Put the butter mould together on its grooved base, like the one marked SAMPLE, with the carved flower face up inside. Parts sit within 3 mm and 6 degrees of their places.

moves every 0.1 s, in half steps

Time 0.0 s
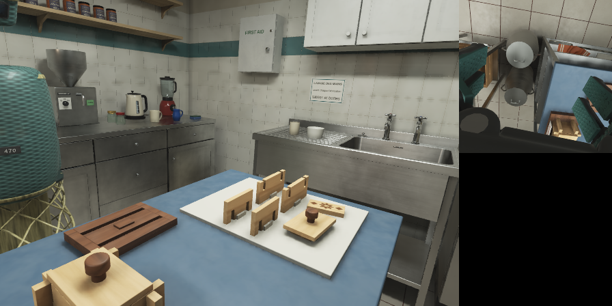C515 R352518346499600500570501571112e234449362

hold
B501500503
B502500510
R502500501 B504500519
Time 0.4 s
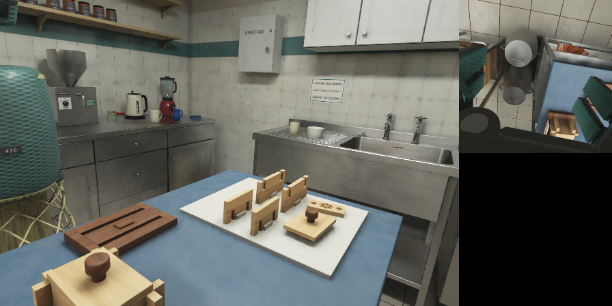C515 R356518347499600500569500573112e236449361

B507500528
R506500502 B510500538
B512500547
B513501554
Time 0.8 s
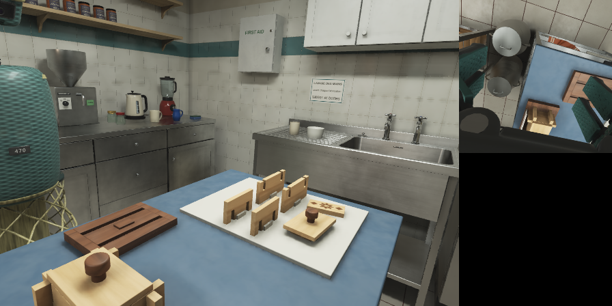C515 R379518356499600500559500581112e256449355

B515501561
R503500503 B516501567
B517501572
B519501576
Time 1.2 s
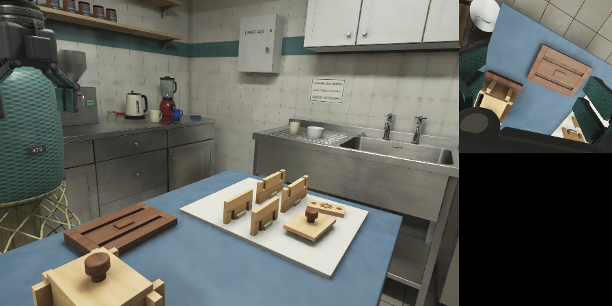C515 R414518376499600500541501591112e293449350

R501498503 B520502579
B520502581
B520502580
B520502578
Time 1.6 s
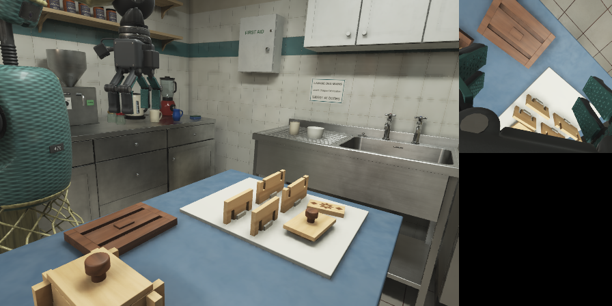C515 R450518409499600500518501598112e338449354

B519502577
B518501574
B517501569
B516501564
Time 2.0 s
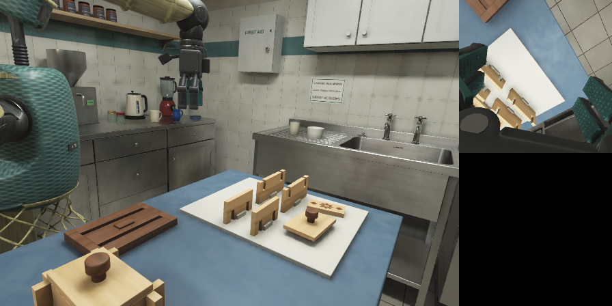C515 R474518445499600499496501600112e378449367

R497498501 B514501558
B513501551
B511501543
R498498499 B508501534
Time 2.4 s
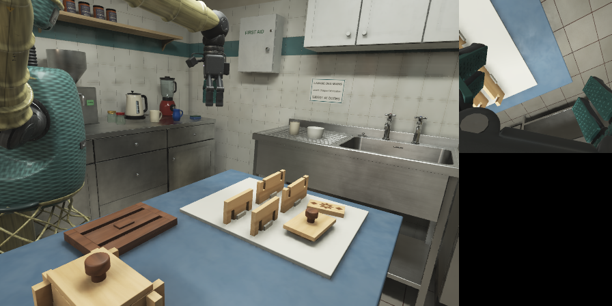C515 R485518471499600499481501598112e403449381

B506501525
R497498497 B504501515
R497500497
R497500497
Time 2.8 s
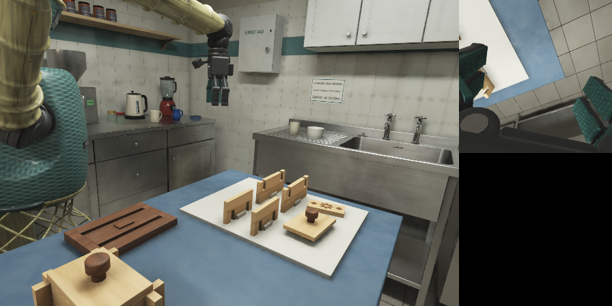C515 R487518477499600499478501598112e410449386

hold
hold
R504502500 B500500500
R518510488500504500500
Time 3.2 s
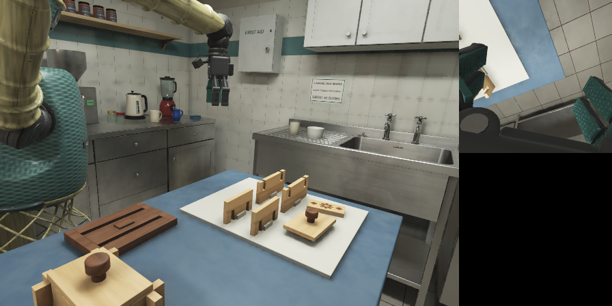C515 R488519477500600499478501598112e410449386

R536520476500508500500
R558530466500514500500
R572538459500516500484e528524501
R578542455500516500500e532528501
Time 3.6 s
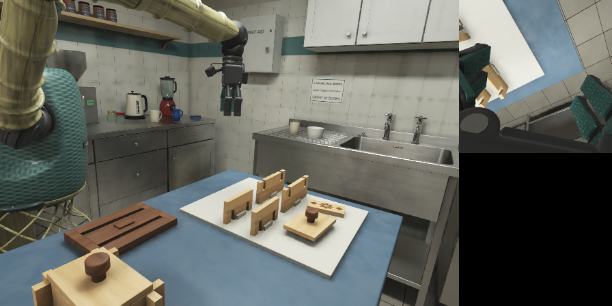C515 R501526469499600499488500599099e415453386

R581544452501518498475e533528505
R582544450499520497500e532528507
R581544452498518499484e535528510
R581542452498518499500e536528513
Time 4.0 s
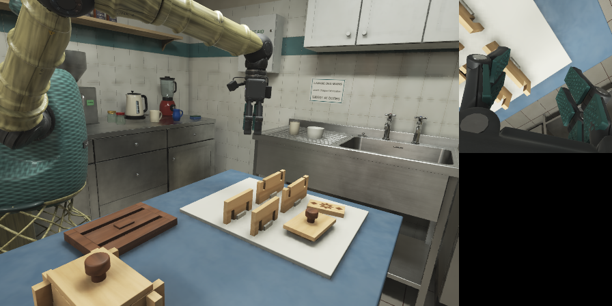C515 R516534459498600499500501600072e422459388

R581542452499518497500e536530513
R582544450499518497500e537532516
R582544450501518498500e538534518
R581544452501518498500e541538522
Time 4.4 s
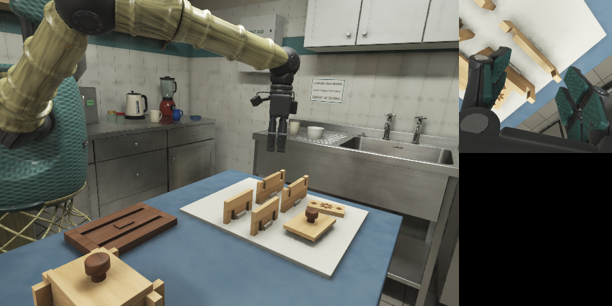C515 R536545447498600500516500599070e431466391

R581542452499518497500e542540524
R581542452499518497500e545542528
R581544452499518497500e548548531
R580544454499518497500e548552536
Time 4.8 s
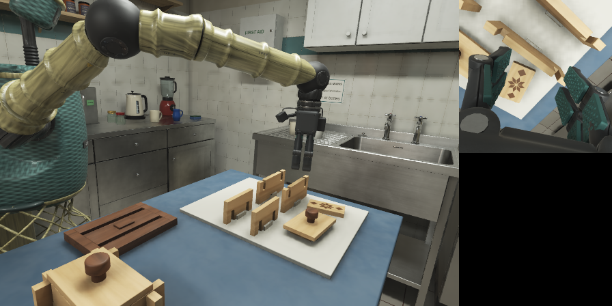C515 R554554436498600500529500596069e441476397

R580544454499518497500e549558538
R575544456499518497500
R564546462499516497500
R540544478499510497500
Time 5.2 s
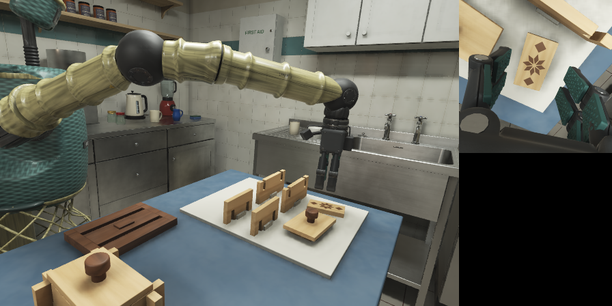C515 R569564426498600500541501591070e451490406

R517538492499506497500
R503520499
hold
R499498502
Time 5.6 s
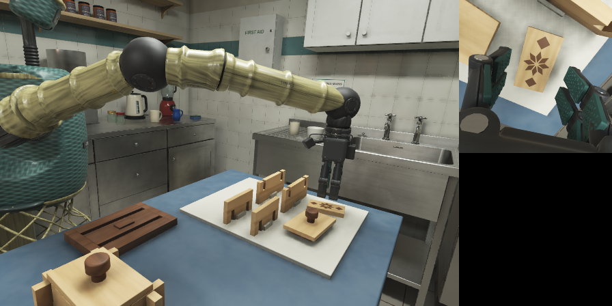C515 R570568426499600500542500591070e453493407

hold
R499502502
R498514504
R498530506
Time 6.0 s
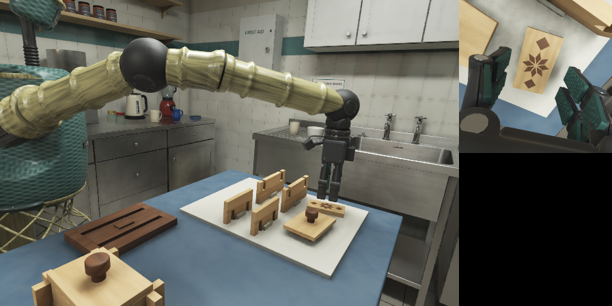C515 R570571426499600500542501591069e453493407

R498542504
R499544502
R500536500e504518495
R500526500e504516495
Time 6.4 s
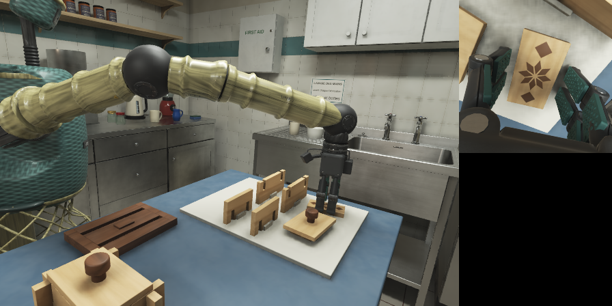C515 R570580426499600500542501591070e454497407

R497514501e503508497
Re501502498
hold
R499496502500500500460
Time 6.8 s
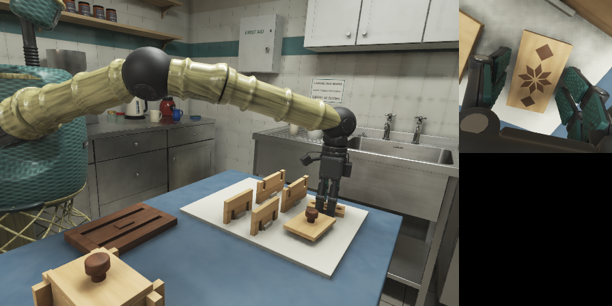C515 R570581426499600500542501591069e454498406

R499498502500500500460
R499500502498500499460
R499498502498500499490
R499500502500500500490
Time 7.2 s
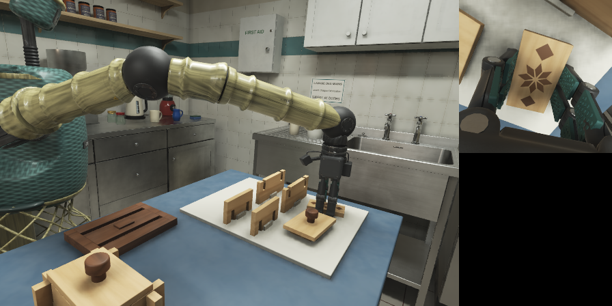C515 R570581427500600499542501591053e454497407

R500500500500500500490
hold
hold
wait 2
R499478502
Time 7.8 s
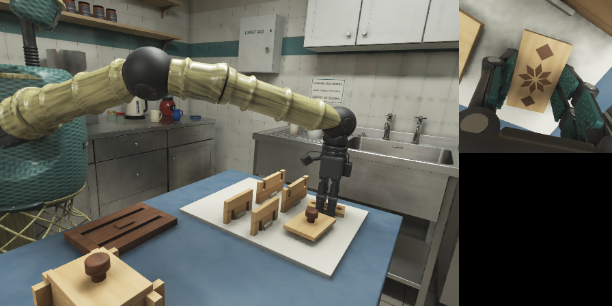C515 R570581426499600499542501591053e454498407

R499452502500498500500
R497426501500492500500
R491414501500486500500
R468414493500480500500e472454469
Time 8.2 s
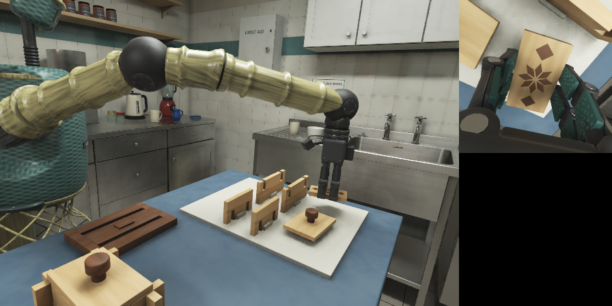C515 R569567427500600499537501593053e452491407

R442426482499474502500e451446440
R418454474500472500500e437446417
R401482471500470500500e428456404
R395500471499470502500e424470403
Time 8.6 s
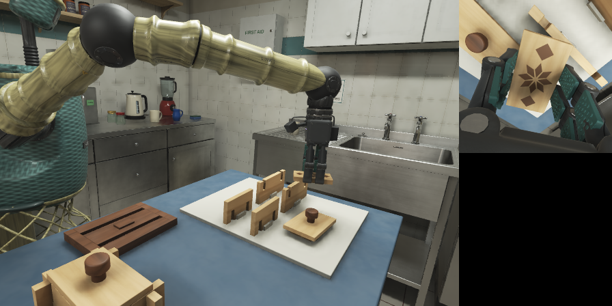C515 R553557422501600499517501599053e438480390

R395504471501472503500e425482405
R395504471501472503500e427490410
R393504470499470502500e425500412
R393504470499470502500e424508413
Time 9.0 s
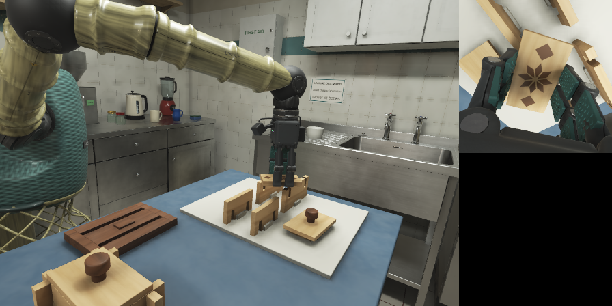C515 R530558415501600499495501600053e421477369

R393504470500472504500e424516418
R395504471500472504500e423526420
R395506471499470502500e421536421
R393506470499470502500e420546423
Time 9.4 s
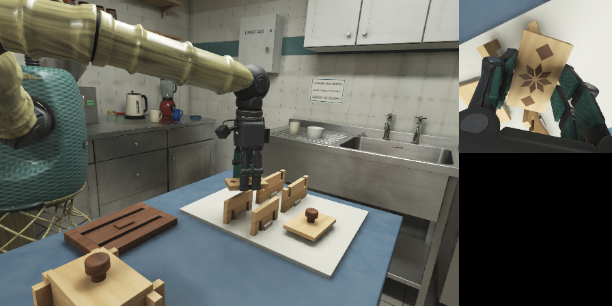C515 R508559409501600499473501596053e403483351

R393504470499472502500e418560422
R394504468498472504500e421574425
R398506470498472504500e425588431
R412506476498476504500e439594444
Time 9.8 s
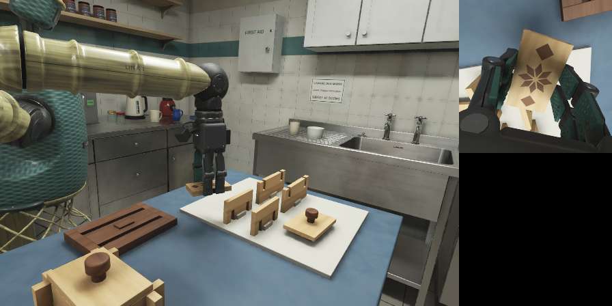C515 R485560402502600499453502588053e385499334

R428504480498480504500
R435504483498482504500e465616464
R435504485499482502500e475640472
R432506482499480502500
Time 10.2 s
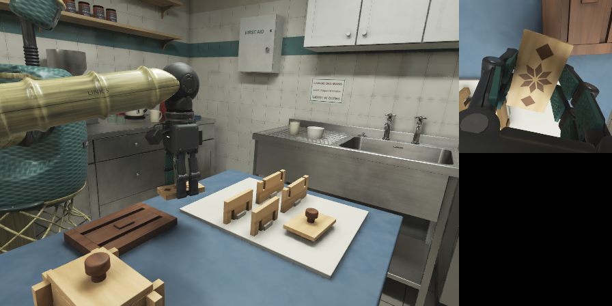C515 R470560398502600499441502580053e377526326

R431506479499480502500e473628491
R440504483498484504500e476592496
R451504488498488504500e478558500
R460500492499490502500e478540500
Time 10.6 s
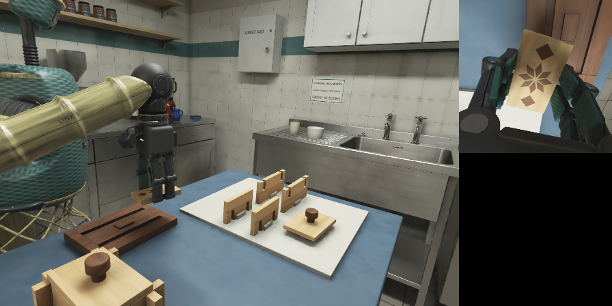C515 R459561394501600499432501573053e371549324

R462502493499490502500e478538500
R462502493499490502500e477530499
R463504491499490502500e469518496
R462512488499488502500e458514491
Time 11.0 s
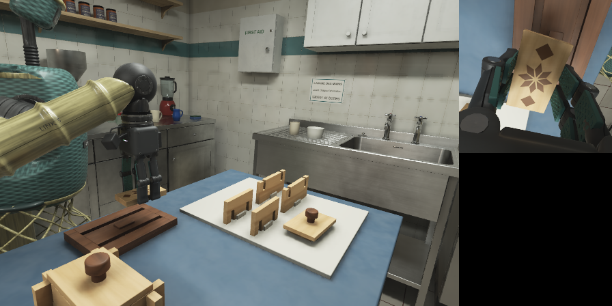C515 R450562392501600499426501567053e365556324

R458520486500486500500e451516492
R457522488500486500500e450520494
R468528493497488501500e460514496
R486540498497488501500e467504495
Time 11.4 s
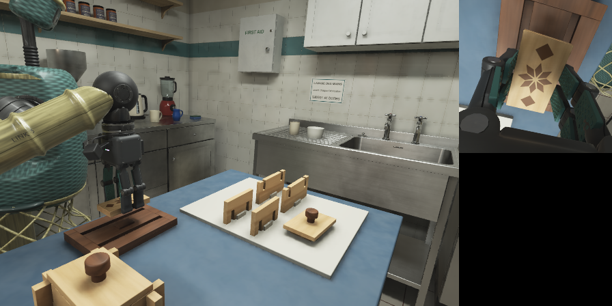C515 R441567389501600499419501559053e355560323

R497536501e479496498
R499524502e487494499
R499508502e492496499
R499502502e496498498
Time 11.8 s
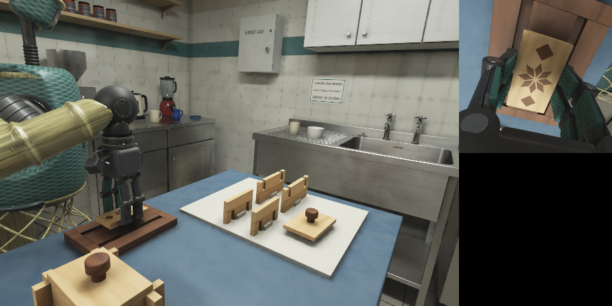C515 R441573389501600499417501556053e352559322

hold
hold
hold
R499502502
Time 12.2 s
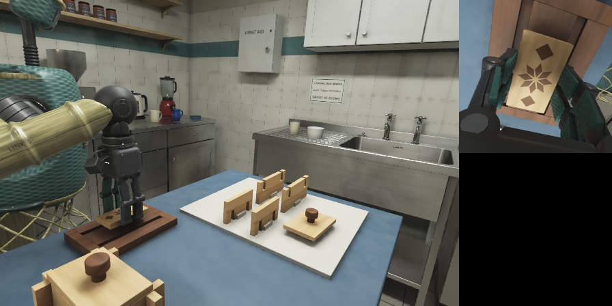C515 R441573389501600499417501556053e351558322

R499508502502498501500
R499510502
R500510500501500503500
R501510503
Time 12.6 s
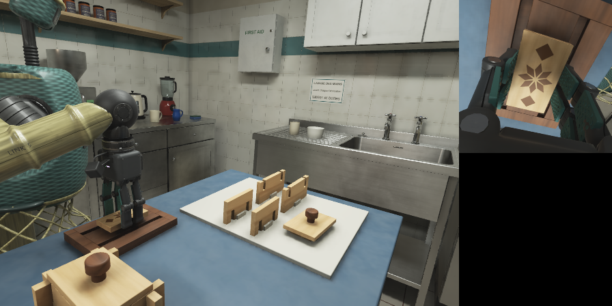C515 R441575389500600500417500556053e351559322

R501510503
R499508502
R497508501
R499510502
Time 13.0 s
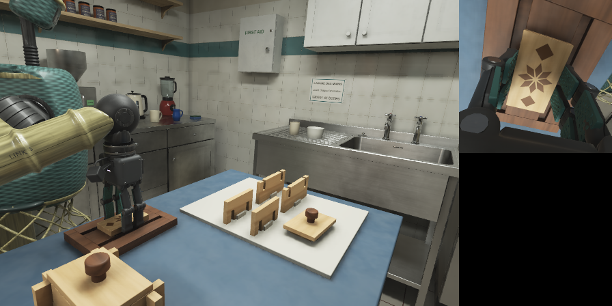C515 R441577390499600500417499556053e350559322

R500510500
R500508500
hold
hold
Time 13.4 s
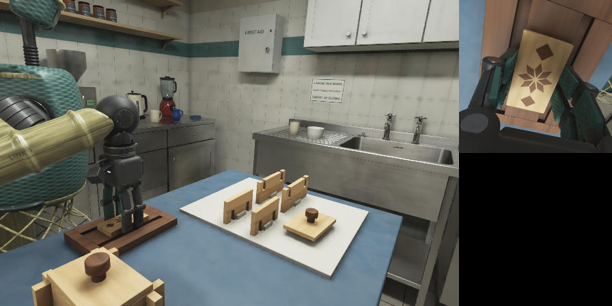C515 R441578390499600500417500556053e350559322

R500506500500500500512
R500502500
hold
hold
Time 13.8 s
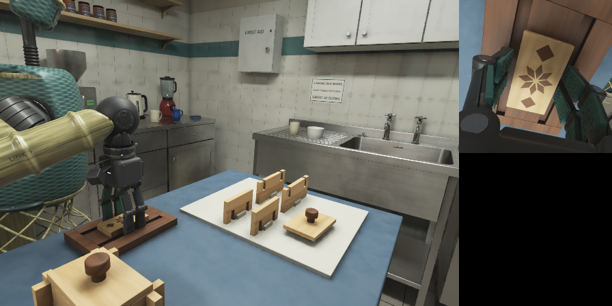C515 R441578390499600500417499556065e350559322

hold
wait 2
R499492502
R499482502e500484500
R499470502e498470499
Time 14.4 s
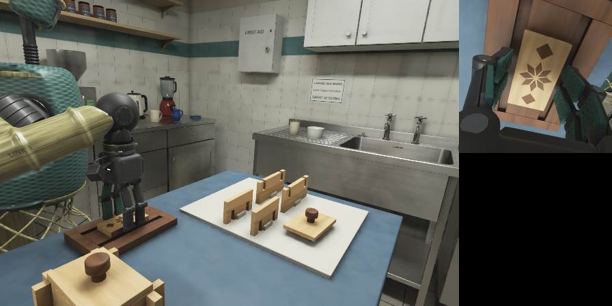C515 R441575389499600500417499556065e350558322

R499460502e500460500
R499452502e502458501
R499446502e503454499
R499454502e502458501
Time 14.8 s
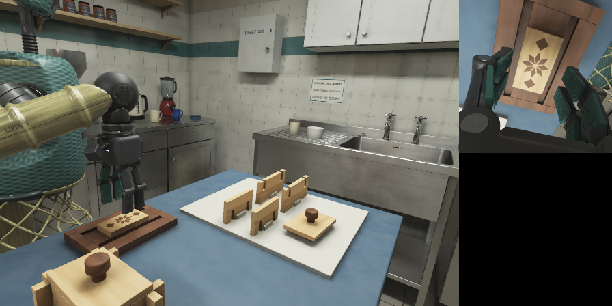C515 R441565390499600500417500556065e350549322

R500458500e500460500
R500460500e498460499
R499464502e500462500
R499466502e500464500
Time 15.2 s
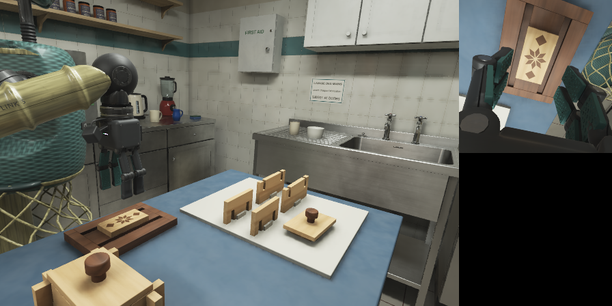C515 R441557390499600500417499556065e350540322

R499464502e500464500
R499464502e500464500
R499464502e500466500
R500464500e500466500
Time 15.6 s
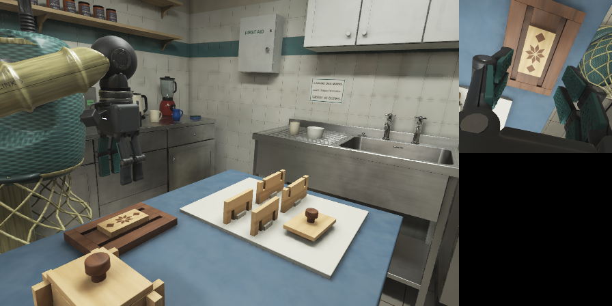C515 R441549390499600500417500556065e351533322

R500462500e500466500
R499464502e500464500
R499464502e500464500
R499464502e500464500
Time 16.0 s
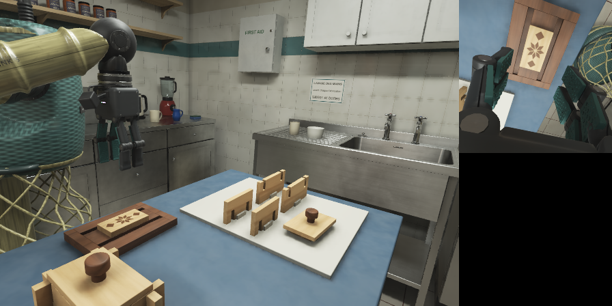C515 R441541390499600500417499556065e351525322

R499466502e500466500
R499466502e500466500
R499468502e499468502
R499474502e496466500
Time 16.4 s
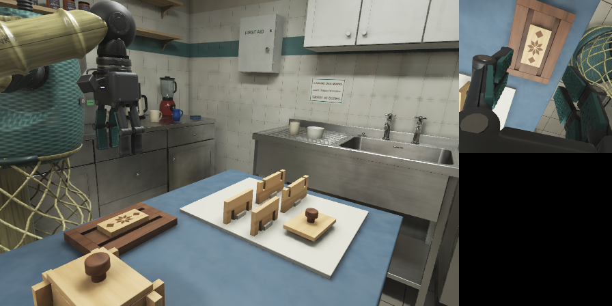C515 R441534390499600500417499556065e351517322

R499486502e496476500
hold
R500498500
hold
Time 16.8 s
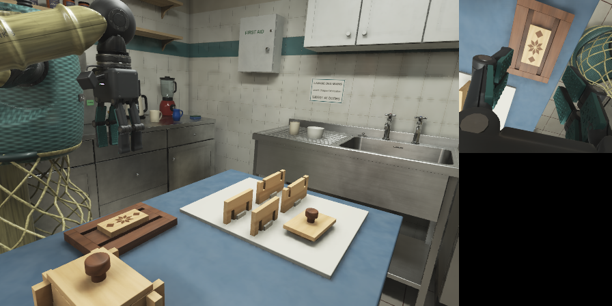C515 R441533389499600500417499556065e350515322

hold
hold
R520502515
R541508526
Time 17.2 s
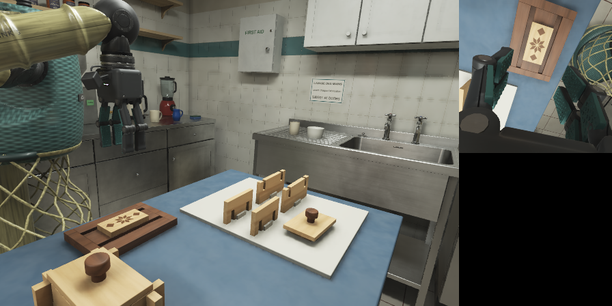C515 R444534391499600500417500556065e352513322

R562514539
R574516546500502500490
R582518552
R583520555501502498486
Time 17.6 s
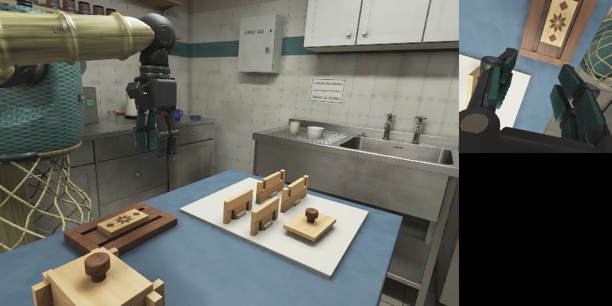C515 R460538401498600499418499557052e368498323

R585520556
R586518554502500496491
R586518554
R584518553501502498500
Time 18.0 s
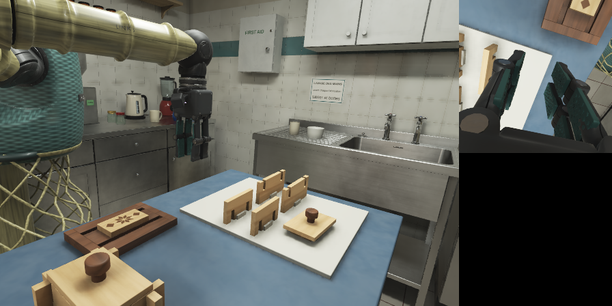C515 R479543412499600500418499557038e388480330

R585518556
R585520556
R586520554e585460560
R586518554e584468564
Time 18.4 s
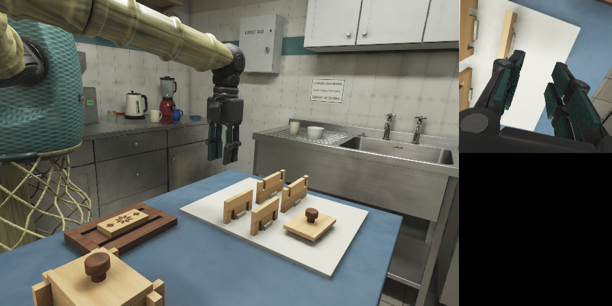C515 R497547423498600499419499558038e408468343

R586520554499502497500e582474567
R585520556e576480567
R585520556502502496500e574488571
R584518553e570492571
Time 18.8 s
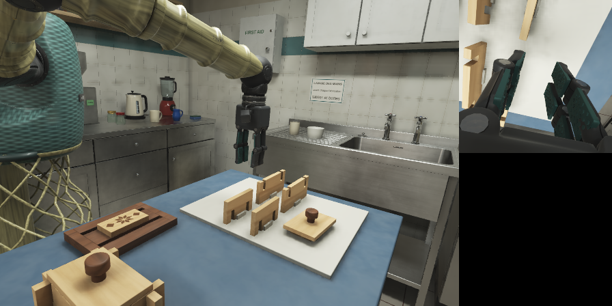C515 R516552435499600499419499559038e426463358

R579518549e564500569
R570520545
R551522534
R528520521
